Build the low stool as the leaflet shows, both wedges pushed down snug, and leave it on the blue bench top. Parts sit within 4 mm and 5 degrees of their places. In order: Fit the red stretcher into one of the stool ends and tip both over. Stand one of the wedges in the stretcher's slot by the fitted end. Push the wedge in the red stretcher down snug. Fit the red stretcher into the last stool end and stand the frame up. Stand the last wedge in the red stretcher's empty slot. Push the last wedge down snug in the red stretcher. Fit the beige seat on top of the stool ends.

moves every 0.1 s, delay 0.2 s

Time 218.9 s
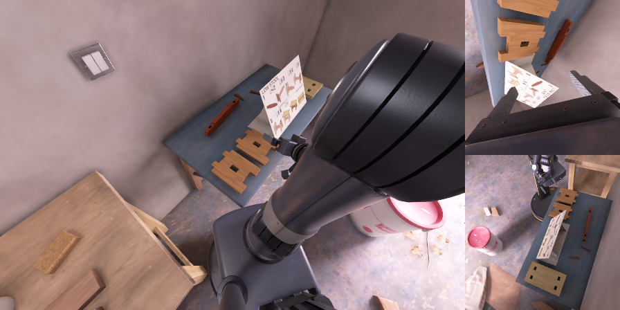C556 R546623358470552580409458493110e534520279

hold
R500497500e500497500
R500490500e500490500
R500482500e500483500
R501477500e498479498
R501474500e495479495
R500476500e496479496
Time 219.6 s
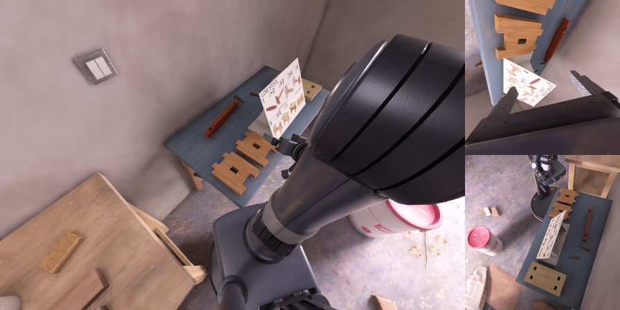C556 R546623358470552580409458493110e534520278

R500479500e500479500
R500486500e507480508
Re507488508
hold
hold
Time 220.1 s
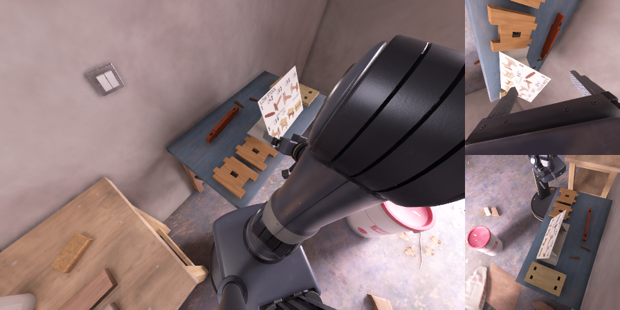C556 R546624358470552580409458493110e535520279

hold
hold
R500497506500497499500
R499495513501494498500
R497491523501490497500
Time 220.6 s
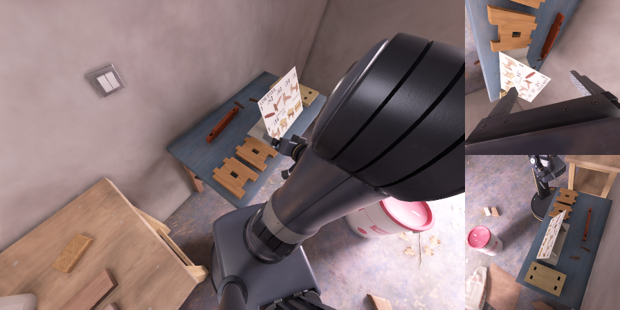C556 R546623359469552579409459492110e535520280

R495486532501485496500
R495485536502483495500
R495486535502484495500
R495489527501488496500
R496493516501493497500
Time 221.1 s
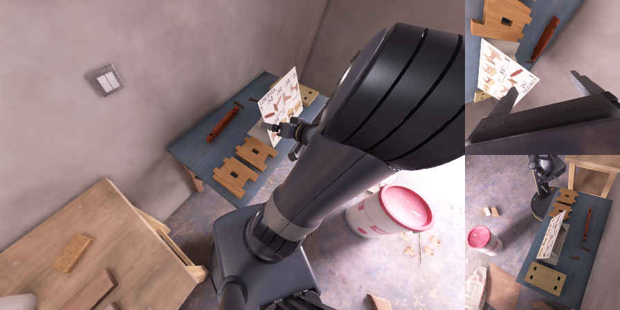C556 R543617375454554571412467467110e540521288

R499496506
R500498501
hold
R500500500
hold
B500497503
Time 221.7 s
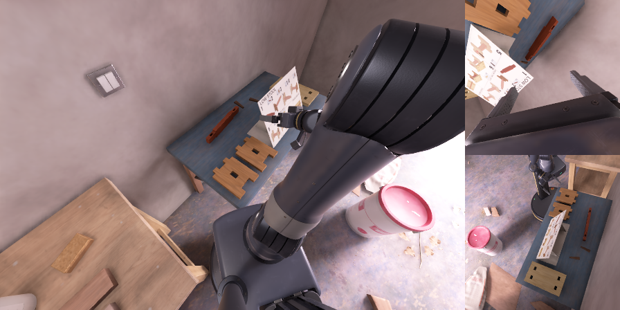C556 R543615380451554568413469462110e541521290

B501492507
B502485512
B503479518
B503474523
B504468528
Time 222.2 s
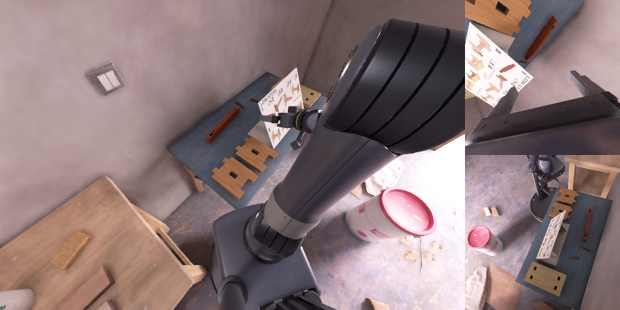C556 R543615380451554568413469462110e541521290

B505463532
B506458537
B507453541
B508448545
B509445548
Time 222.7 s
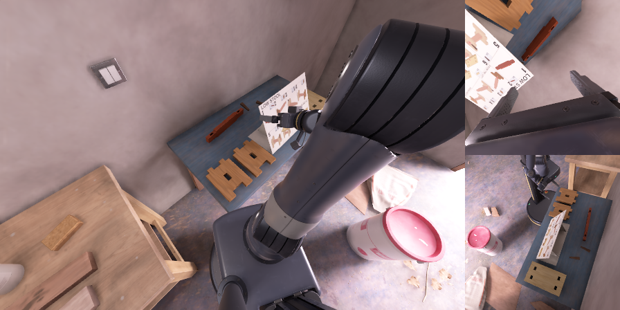C556 R543615380451554568413469462110e541521290

B509442551
B510438555
B511435558
B511432560
B511430561
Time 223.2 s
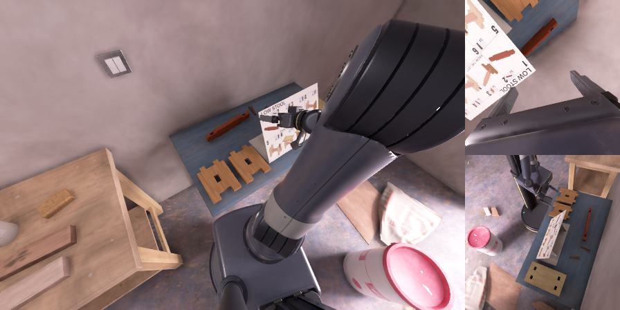C556 R543615380451554568413469462110e538521289

B512428563
B512428563
B513427564
B512428564
B512428564
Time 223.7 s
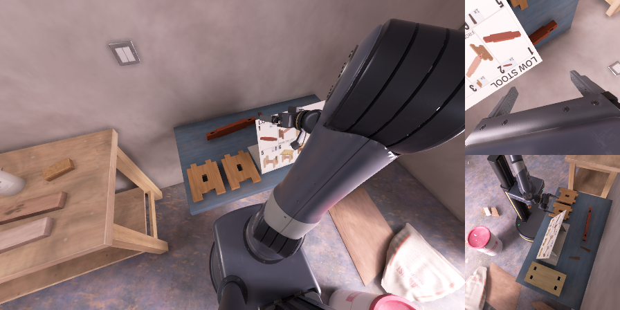C556 R542615380451554568413469462110e540521290

B512428564
B512429562
B512431560
B511435557
B510438555
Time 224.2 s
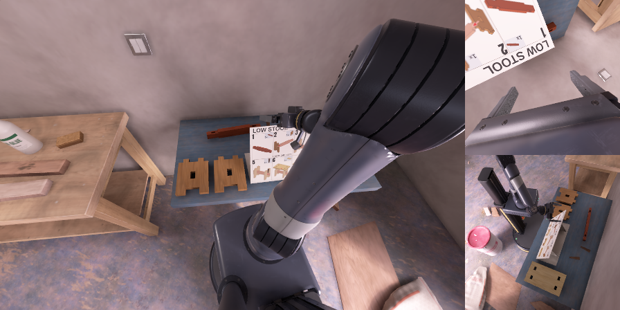C556 R542615380451554568413469462110e537521289

B509440553
B509444549
B508448546
B507452542
B506458537
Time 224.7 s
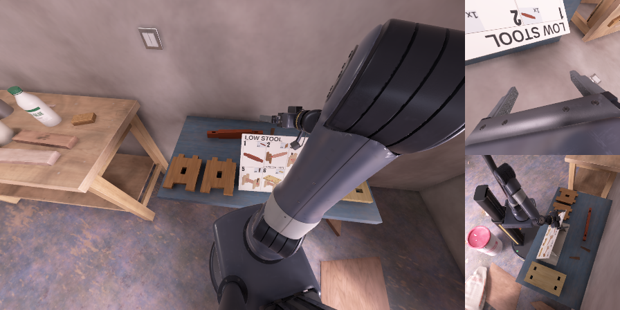C556 R542615380451554568413469462110e538521289

B505463533
B505467529
B504472524
B503479519
B502485514
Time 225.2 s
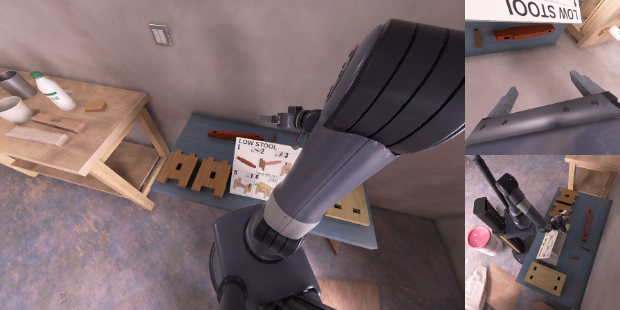C556 R542615380451554568413469462110e540521290

B501490509
hold
hold
hold
hold
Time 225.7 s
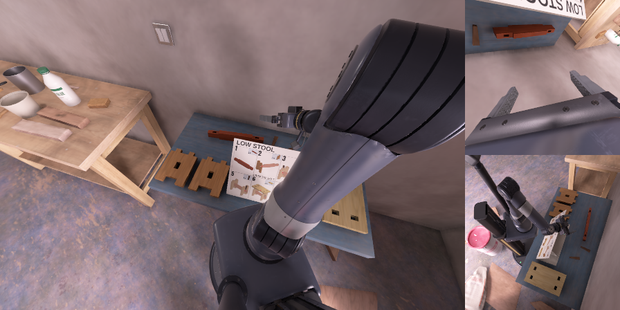C556 R542615380451554568413469462110e541521290

hold
R496504504500497499500
R491511510499493499460
R484521519499487498460
R477530527500482496460
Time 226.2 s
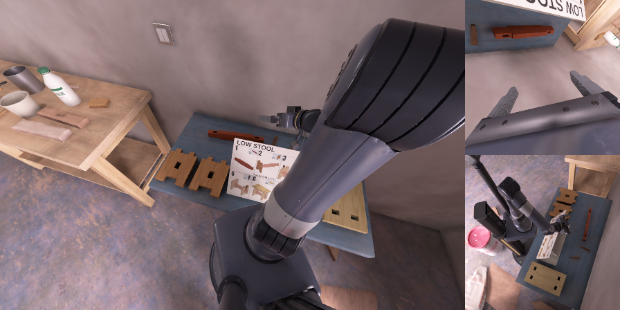C556 R541616381449555566414470459110e541522292

R470538532500479495460
R466543533501477495460
R465545532502477495465
R464547531504477495500
R464546529505479495500
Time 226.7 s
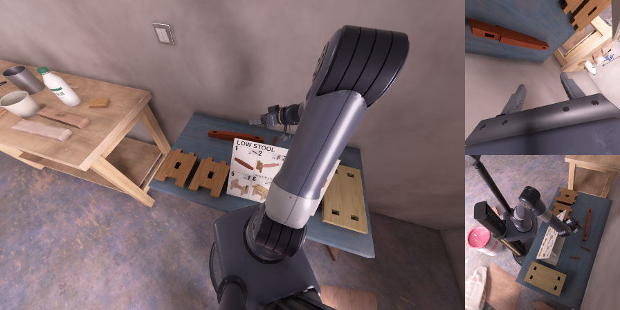C556 R524638398432560542435477427063e548535325

R464546527506480495500
R463547525507480495500
R463547524507481496500
R465544521507483497500
R469538517508486497500
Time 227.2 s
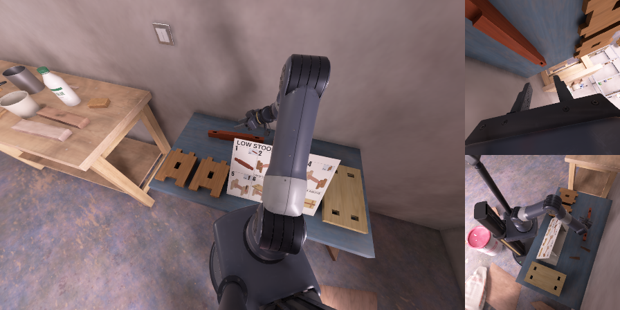C556 R504664412425563520467490406046e541559351

R479527512506490498500
R487516507504494499500
R494507503502497499500
hold
hold
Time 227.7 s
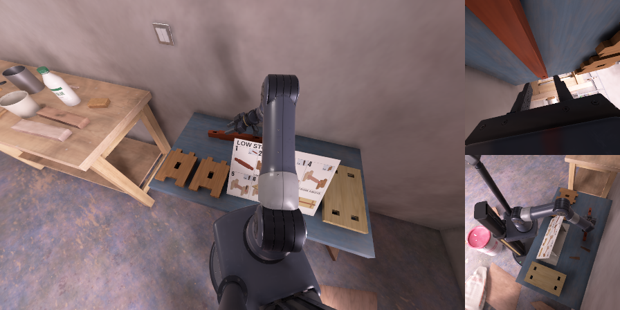C556 R493678418424564512484499401046e535572359

hold
R501499499
hold
R501498498
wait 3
R499505500
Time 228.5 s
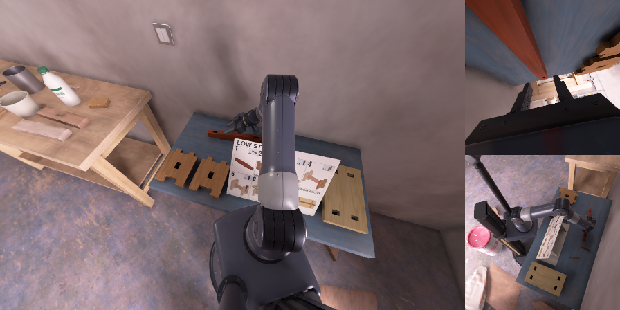C556 R493678418424564512484500401046e535572359

R497512501
R493519502
R491523502
R491520501
R494512500
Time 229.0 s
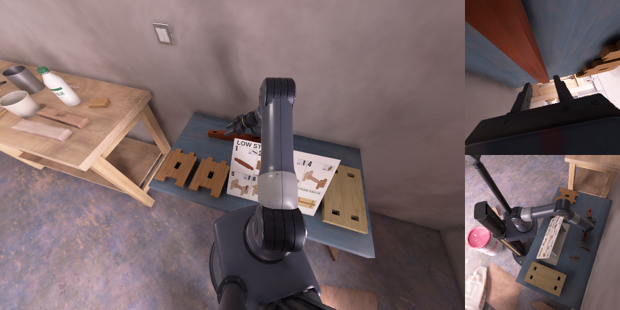C556 R491684419424564512484500401046e533579362

R497505500
hold
hold
R501499499500501500467
hold
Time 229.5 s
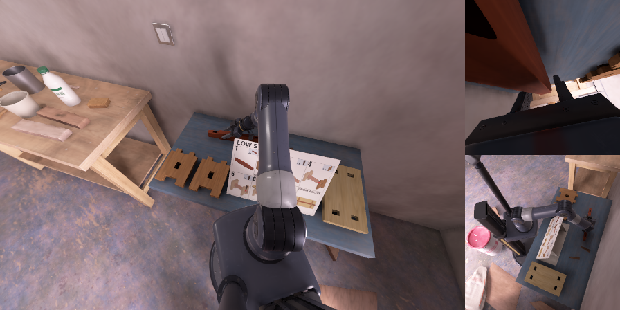C556 R489689419424564512484500401046e532582363

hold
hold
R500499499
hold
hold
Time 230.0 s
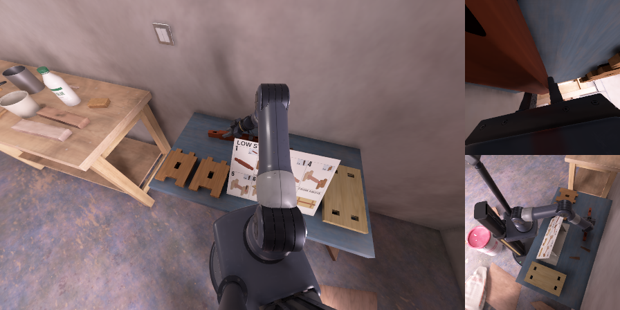C556 R489689419425564513483500401024e532582363

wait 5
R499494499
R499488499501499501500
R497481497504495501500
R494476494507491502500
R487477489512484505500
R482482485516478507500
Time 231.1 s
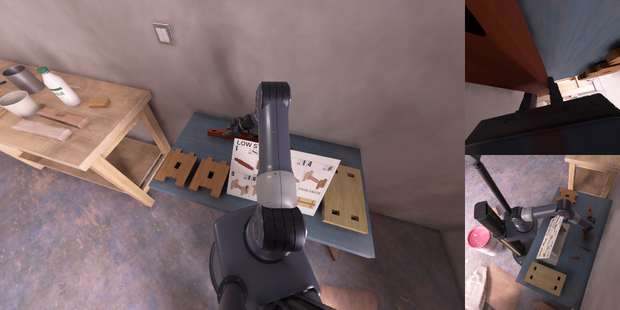C556 R488683418423563511488503401024e532577361

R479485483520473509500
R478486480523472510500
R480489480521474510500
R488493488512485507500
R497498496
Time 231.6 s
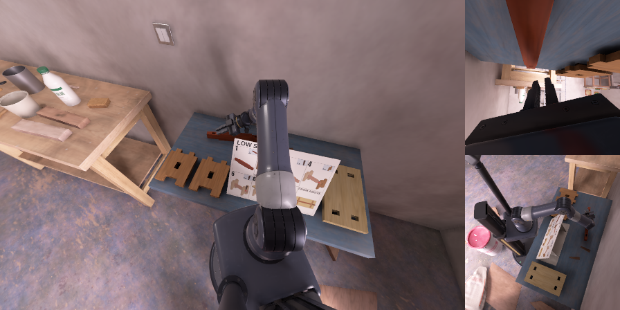C556 R479675411414551496524534409013e530578361

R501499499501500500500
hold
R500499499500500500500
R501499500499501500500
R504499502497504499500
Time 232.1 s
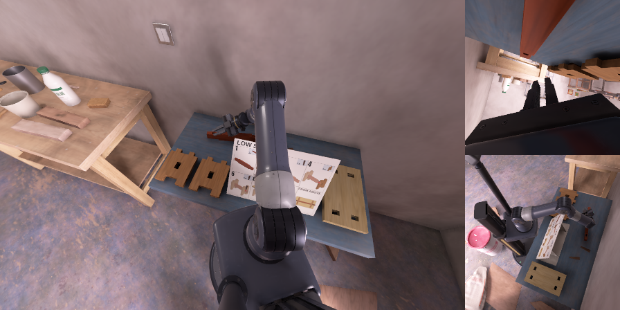C556 R476674408412547490533545417013e528579362

R509499505494508498533
R515499508490513497500
R520500511485518495500
R524502513482521494500
R525505512481520493500
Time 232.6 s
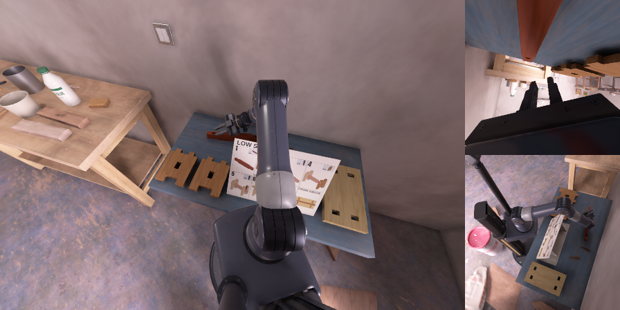C556 R480674411413549498521533408031e532576361

R523507511483518492500
R518508508486514492500
R511507504491509493500
R507505502495505496500
hold
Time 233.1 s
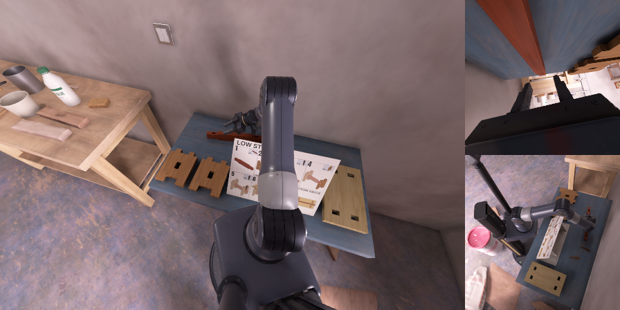C556 R491677417421561507494504400046e535574360

hold
hold
R498504499500500499500
R495511500500499499500
R491519500
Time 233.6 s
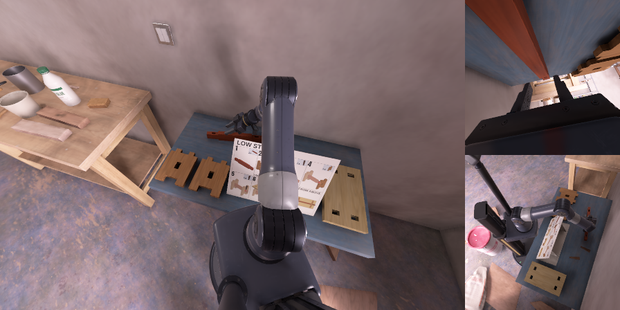C556 R492679418424564508489500401046e534575360

R489523500
R491519500
R494512499
R497505499
hold
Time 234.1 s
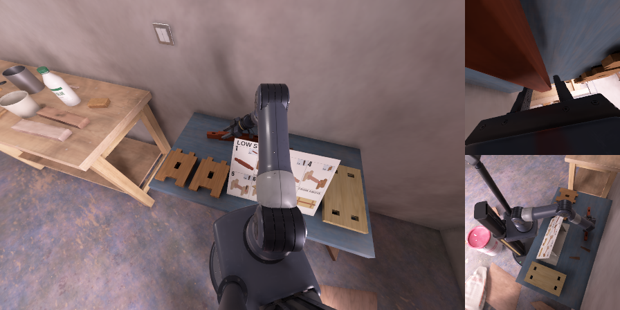C556 R488689418424565507490500400046e532582363

hold
R500500499500500500467
hold
hold
hold
hold
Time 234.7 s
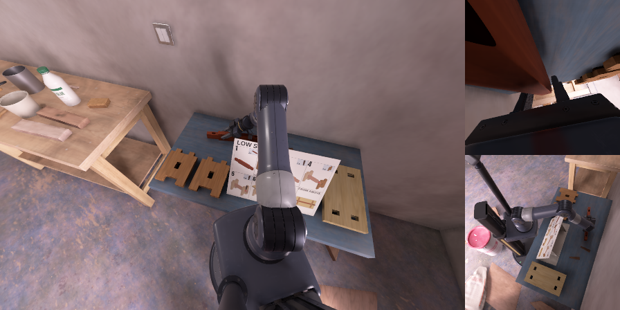C556 R487690418424565507490500400029e531583363

hold
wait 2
R501494499
R500488499501499500500
R497480497504496500500
R494476494508491500500
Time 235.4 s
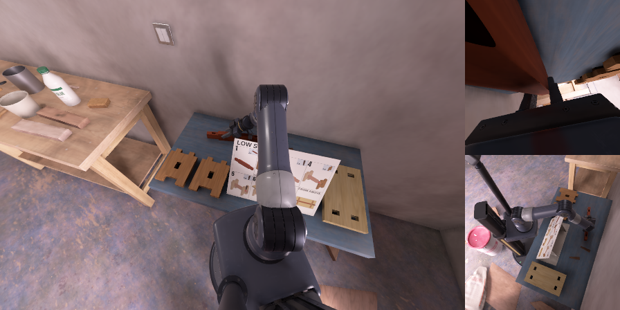C556 R487689418424564507490500400024e531582363

R489477488513484500500
R484481484518477501500
R481485481522473502500
R480487480524472502500
R479488480525471503500
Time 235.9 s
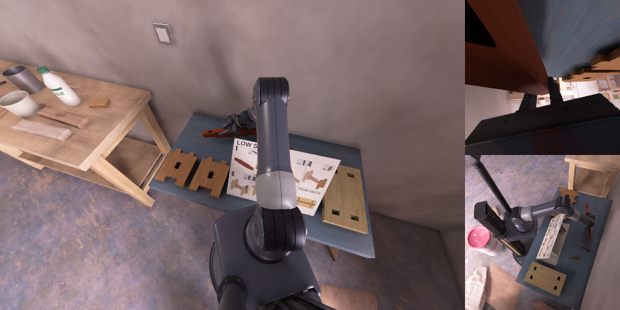C556 R482678413422562500518523405024e528574360

R481488481525470503500
R482489484525470504500
R483489487524471505500
R484489488524470505500
R486489491524470506500
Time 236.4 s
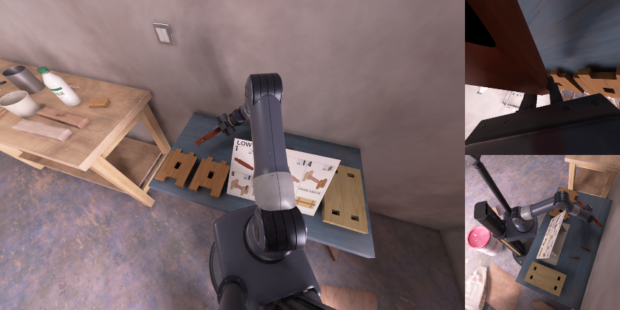C556 R471672403422560485558562448024e522571358

R487490493523470507500
R488491494522470507500
R487491494522469507500
R487491494522470507500
R487491493521469508500
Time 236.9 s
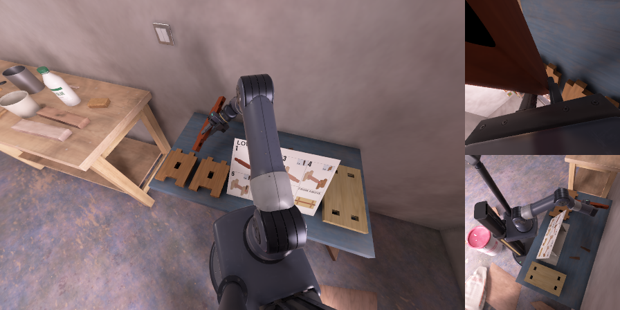C556 R463667399428562467560578515024e515572357

R486491492520469509500
R484492490519468509500
R483492488519468509500
R481492486518467510500
R480492484516467511500
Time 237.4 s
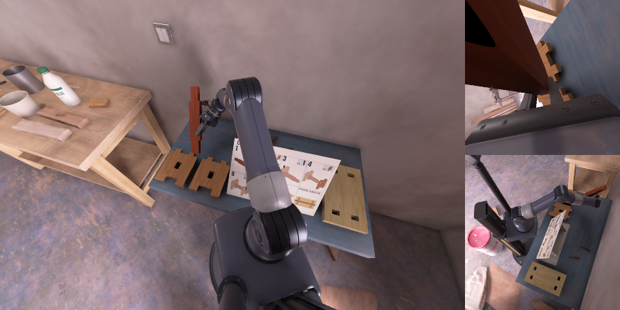C556 R455663395443567452521568570024e507574356

R478493481515466511500
R478495478514466511500
R477496475513466511500
R477497473511466511500
R476499472510465511500
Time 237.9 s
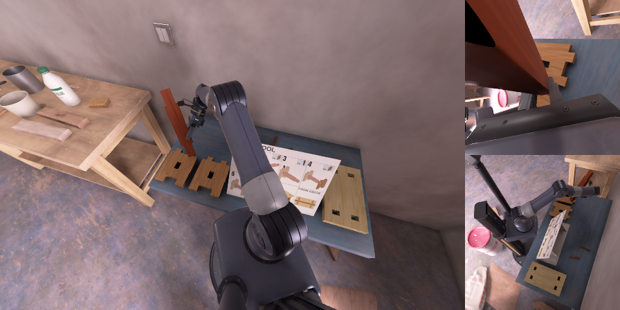C556 R443660385463573442459543580024e495575351

R476502471510465510500
R478504474509468510500
R481505476508470509500
R487504483505479506500
R492502490503488504500
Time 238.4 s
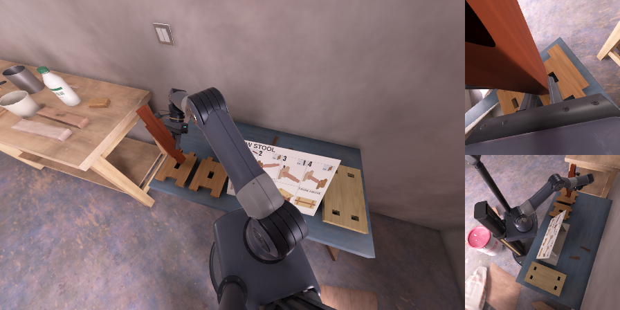C556 R430661370487579440412518543024e481576343

R498500496501494502500
hold
hold
hold
R501499499
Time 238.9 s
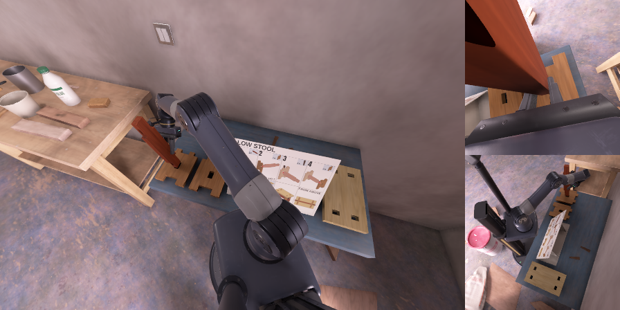C556 R427663367494581442405513528024e479577341

hold
R502499499
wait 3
R501499500501500501500
R501502501
R501503502
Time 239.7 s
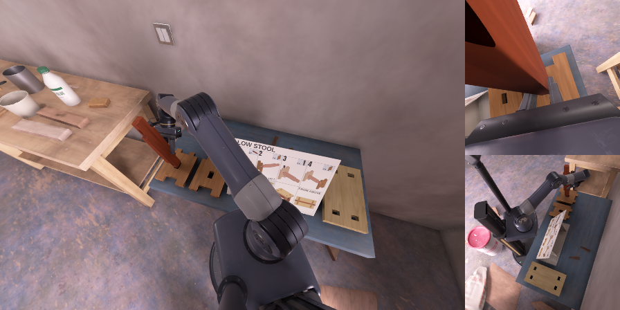C556 R427663366493581442405512528024e479577341

R500504503
R501504502
R501504500
R501504499
R500503498
